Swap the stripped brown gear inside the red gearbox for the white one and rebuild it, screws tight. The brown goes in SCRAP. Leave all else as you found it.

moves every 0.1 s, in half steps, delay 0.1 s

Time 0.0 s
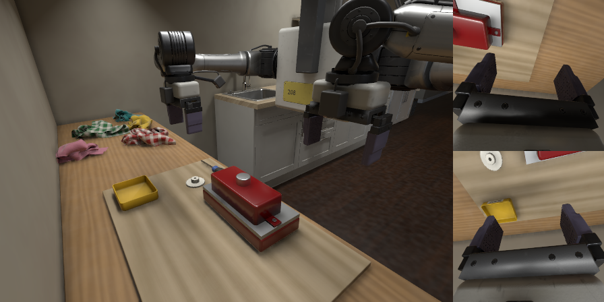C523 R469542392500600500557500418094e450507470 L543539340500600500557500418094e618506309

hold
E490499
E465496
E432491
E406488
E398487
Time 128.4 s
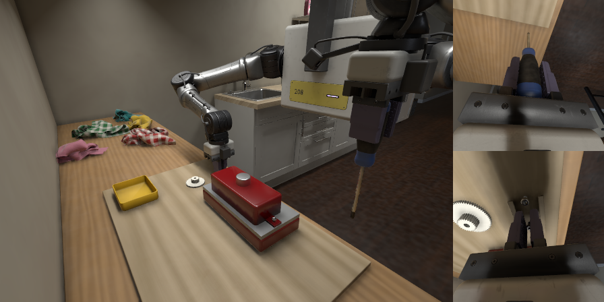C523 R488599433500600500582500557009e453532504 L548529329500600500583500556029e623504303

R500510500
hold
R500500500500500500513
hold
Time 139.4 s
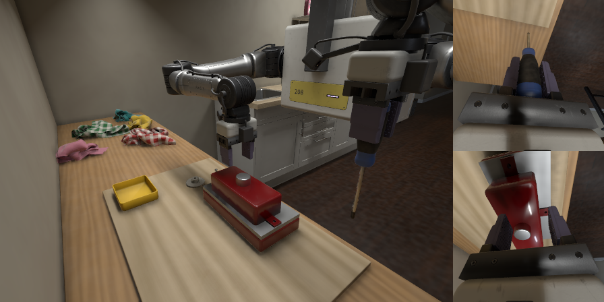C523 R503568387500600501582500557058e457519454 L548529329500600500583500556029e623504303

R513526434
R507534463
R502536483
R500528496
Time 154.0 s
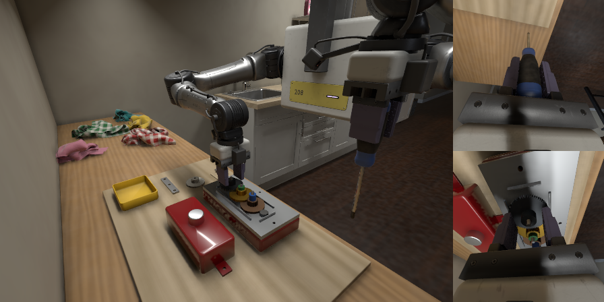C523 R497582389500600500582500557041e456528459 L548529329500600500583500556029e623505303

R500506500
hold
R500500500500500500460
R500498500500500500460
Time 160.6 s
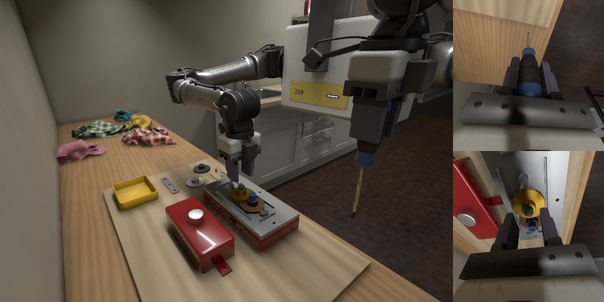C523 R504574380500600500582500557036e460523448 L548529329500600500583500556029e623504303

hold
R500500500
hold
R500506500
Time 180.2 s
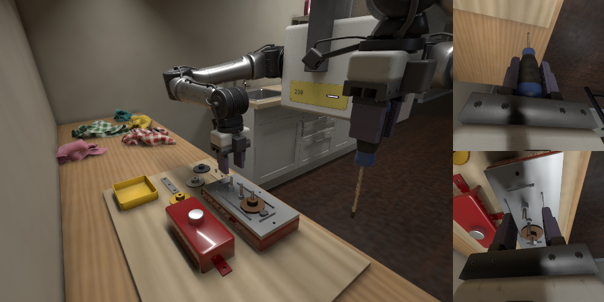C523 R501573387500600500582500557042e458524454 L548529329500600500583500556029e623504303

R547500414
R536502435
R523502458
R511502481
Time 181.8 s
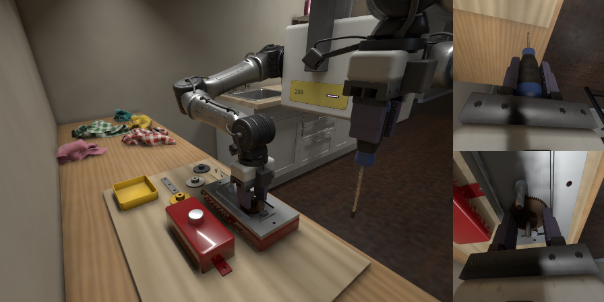C523 R510586370500600500582500557042e468531439 L548529329500600500583500556029e623504303

hold
hold
R498498499500500500460
R498498499500500500460
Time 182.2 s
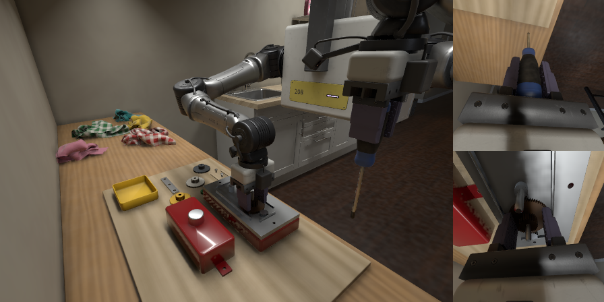C523 R510587370500600500582500557042e468531439 L548529329500600500583500556029e623504303

R500500500500500500460
hold
hold
R500500500500500500467
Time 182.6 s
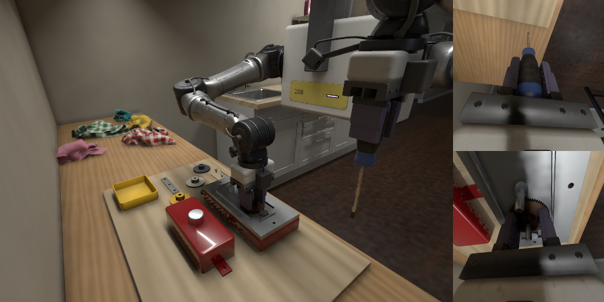C523 R510587370500600500582500557025e468531439 L548529329500600500583500556029e623504303

hold
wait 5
R500492500
R500482500
R498466499
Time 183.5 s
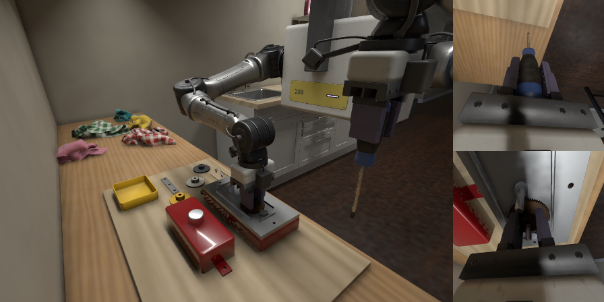C523 R510586370500600500582500557024e467531439 L548529329500600500583500556029e623504303

R498456499
R500452500
R500454500
R497460501
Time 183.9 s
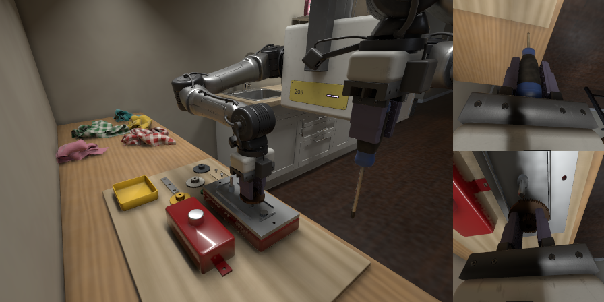C523 R510578370500600500582500557024e466526439 L548529329500600500583500556029e623504303

R489468503
R470480513
R446488523
R422496534
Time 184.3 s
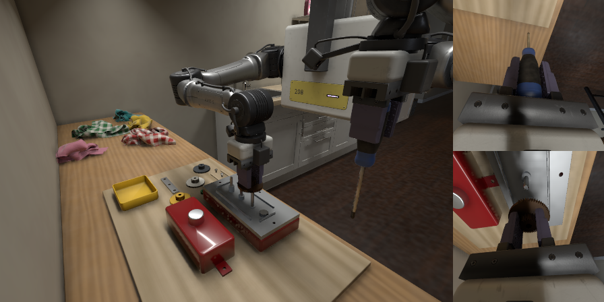C523 R506572372500600500582500557024e463523443 L548529329500600500583500556029e623504303

R404502541
R396510543e465494572
R396518543e469496572
R399524542
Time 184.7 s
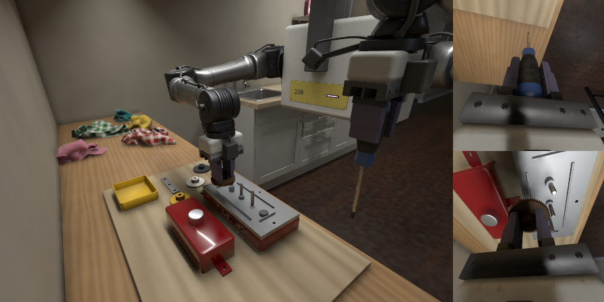C523 R487573380500600500582500557024e456522458 L548529329500600500583500556029e623504303

R399528542
R399530542
R398528544
R399528542
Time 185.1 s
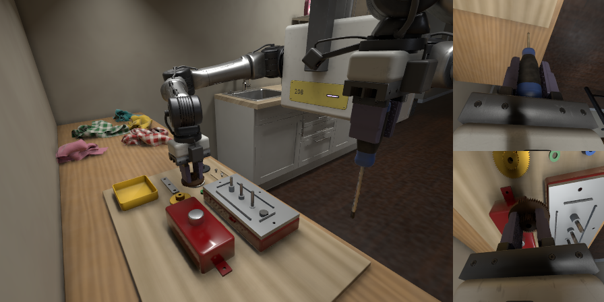C523 R466578389501600500582499557024e453524470 L548529329500600500583500556029e623504303

R397528541
R399530542e494502540
R399530542
R400528541
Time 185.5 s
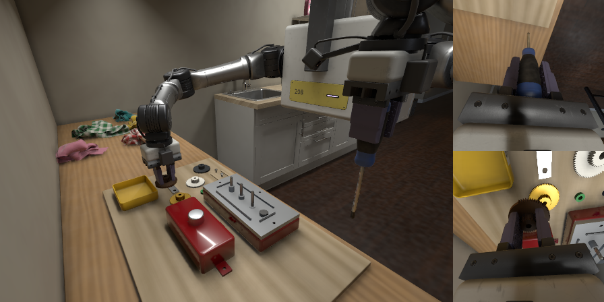C523 R445585397501600500582499557024e451526478 L548529329500600500583500556029e623504303

R405532539
R422538534
R440544526
R467544514
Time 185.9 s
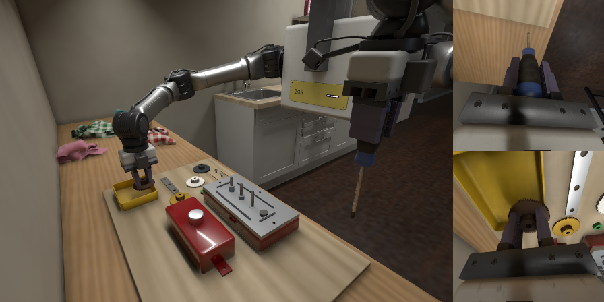C523 R427592405501600500582499557024e452529481 L548529329500600500583500556029e623504303

R486538504
R498528499
R501516498499500502513
R500506500
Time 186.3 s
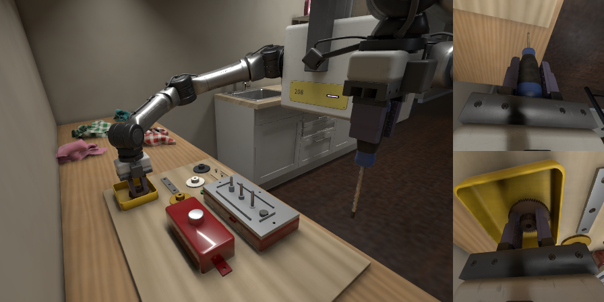C523 R424599406500600500582500557024e452532480 L548529329500600500583500556029e623504303

hold
hold
hold
hold
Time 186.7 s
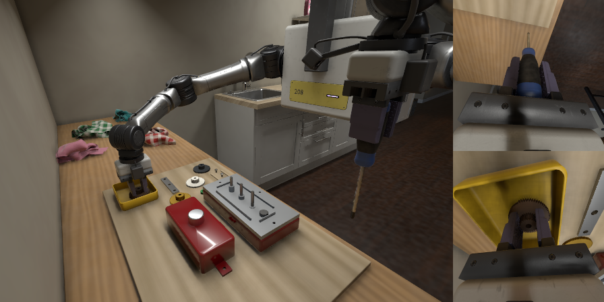C523 R424599406500600500582500557032e452532480 L548529329500600500583500556029e623504303

hold
hold
R500498500
R500490500
R503482499500500500505
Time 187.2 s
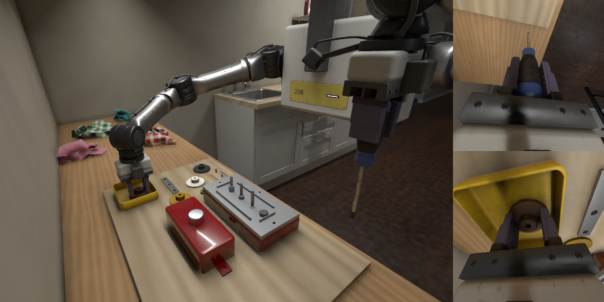C523 R424599406500600500582500557037e452532480 L548529329500600500583500556029e623504303

R510472503e494480511
R523466508
R545470518
R567480523
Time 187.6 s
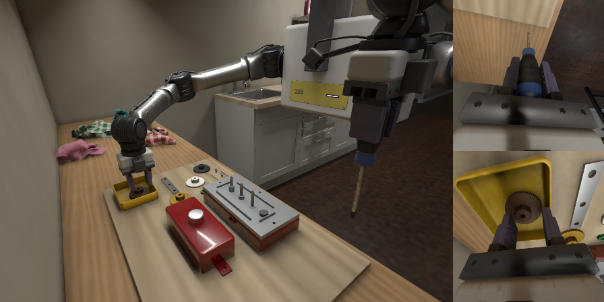C523 R428592408499600500582501557042e451528484 L548529329500600500583500556029e623504303

R586488531
R595494534
R599498536e500496546
R600498535e500496537
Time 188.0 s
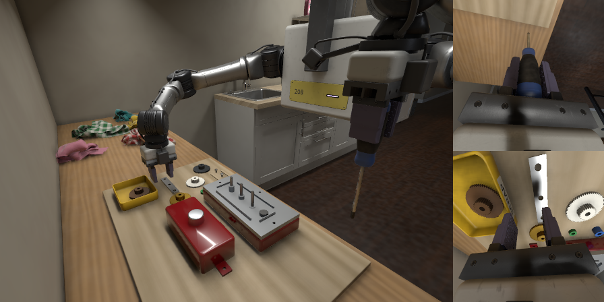C523 R447591415499600500582501557042e451528495 L548529329500600500583500556029e623504303

R592496532e501498530
R582498529
R564498521
R544500515
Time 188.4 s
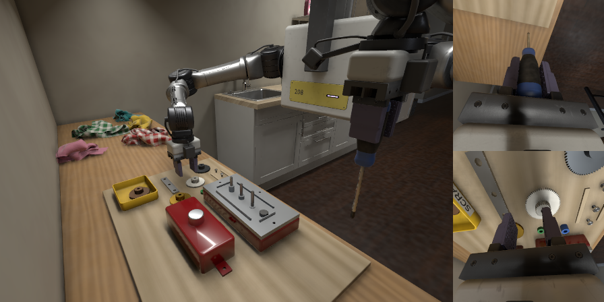C523 R464590421499600500582501557042e451528500 L548529329500600500583500556029e623504303

R521500507
hold
hold
hold
R500506500
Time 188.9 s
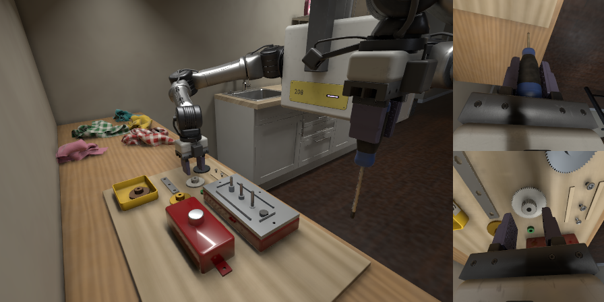C523 R466590422500600500582500557042e451528500 L548529329500600500583500556029e623504303

R500516500
R501528498
R501534498
R501536498
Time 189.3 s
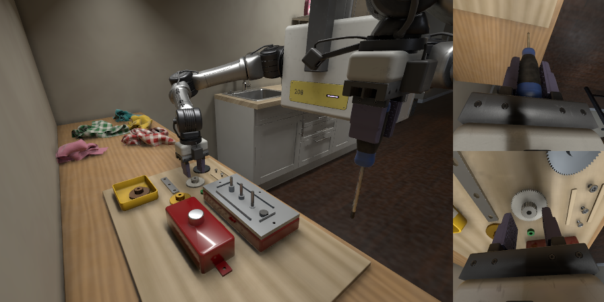C523 R467594421500600500582500557042e452531500 L548529329500600500583500556029e623504303

R500532500
R500522500
R500512500
R500506500
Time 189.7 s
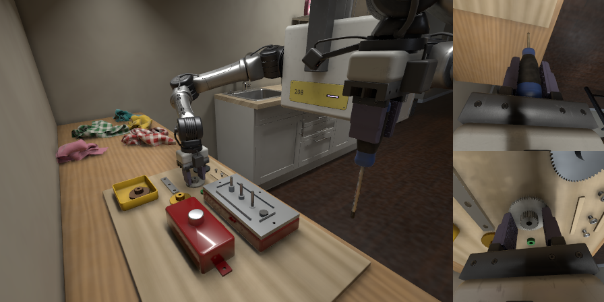C523 R467600421500600500582500557042e452533499 L548529329500600500583500556029e623504303

R500502500
hold
R500498500500500500460
R500498500500500500460
R500500500500500500460
hold
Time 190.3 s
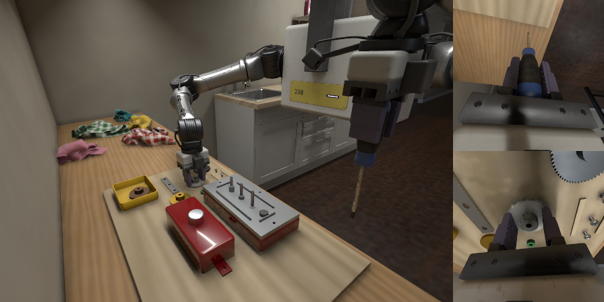C523 R467600421500600500582500557041e452533499 L548529329500600500583500556029e623504303

R500500500500500500463
hold
hold
hold
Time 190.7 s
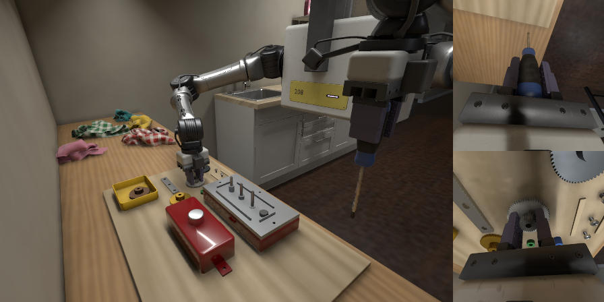C523 R467600421500600500582500557023e452533499 L548529329500600500583500556029e623504303

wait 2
R500490500
R501478498
R504462493
R509450487
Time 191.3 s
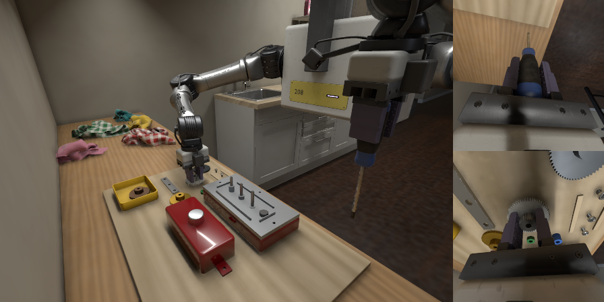C523 R467596421500600500582500557023e452532499 L548529329500600500583500556029e623504303

R524442470e491472470
R540440453
R553442438
R559444430
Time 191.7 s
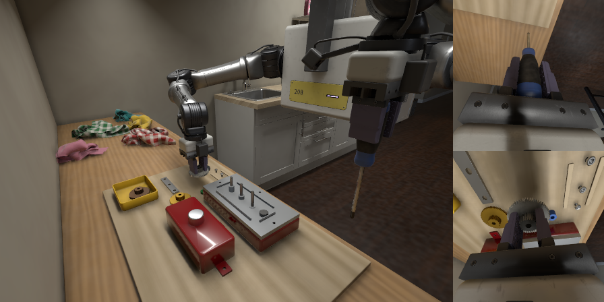C523 R474584413499600500582501557023e451527490 L548529329500600500583500556029e623504303

R562444425
R563446423
R563458423
R567470420e520486401
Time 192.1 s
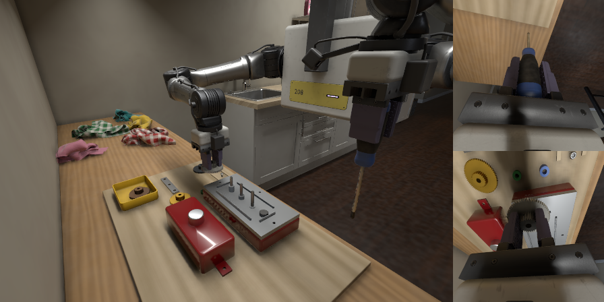C523 R487573397500600500582500557023e452524471 L548529329500600500583500556029e623504303

R571484418e528492399
R571492416e535496399
R571500418
R566504422
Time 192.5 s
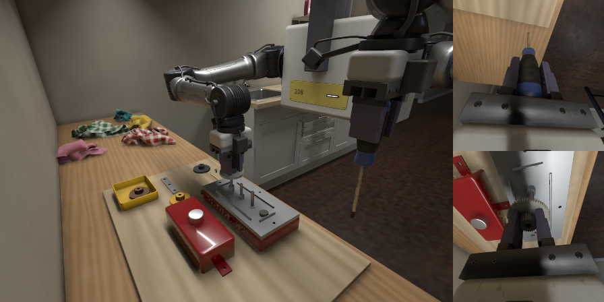C523 R502571380500600500582500557023e459523450 L548529329500600500583500556029e623504303

R553508438
R539512455
R520514477
R507512492
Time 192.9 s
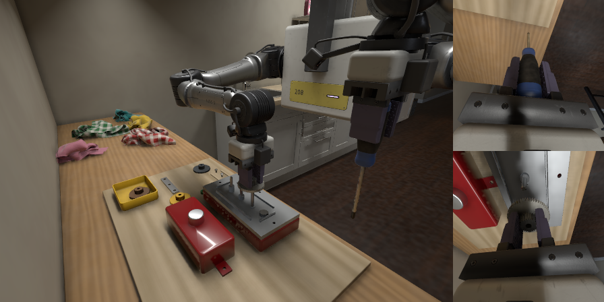C523 R510573370500600500582500557023e466525439 L548529329500600500583500556029e623504303

R498508499
hold
hold
hold
hold
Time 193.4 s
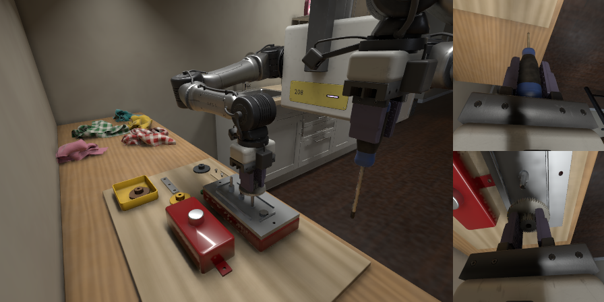C523 R510574370500600500582500557023e466526439 L548529329500600500583500556029e623504303

R500500500
R500502500
R502506501
R502508501
R500510500
R500510500
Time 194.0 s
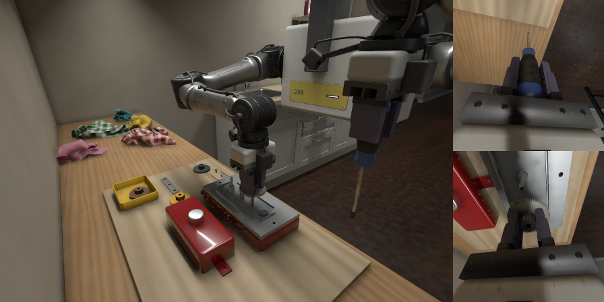C523 R510576370500600500582500557023e466527439 L548529329500600500583500556029e623504303

R500510500
R500508500
hold
hold
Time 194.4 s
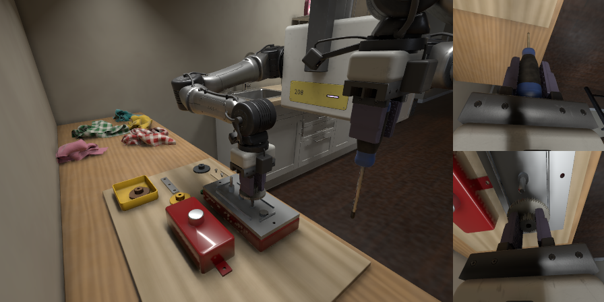C523 R510578370500600500582500557023e467528439 L548529329500600500583500556029e623504303

hold
R500506500
R500514500
R500526500
R500532500
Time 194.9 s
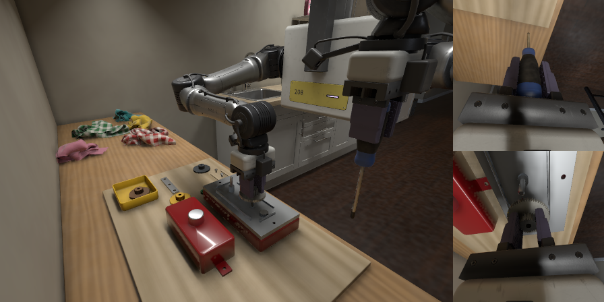C523 R510580370500600500582500557023e467529439 L548529329500600500583500556029e623504303

R500534500
R500530500
R500522500
R500512500500500500513
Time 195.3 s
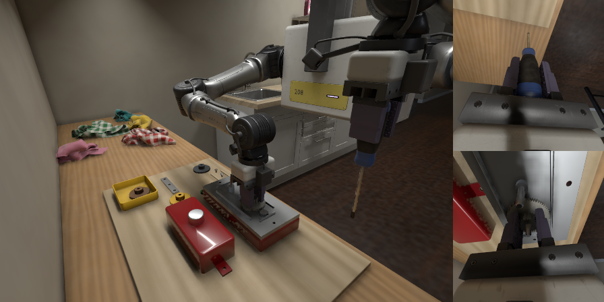C523 R510586370500600500582500557023e468533440 L548529329500600500583500556029e623504303

hold
hold
R500500500
hold
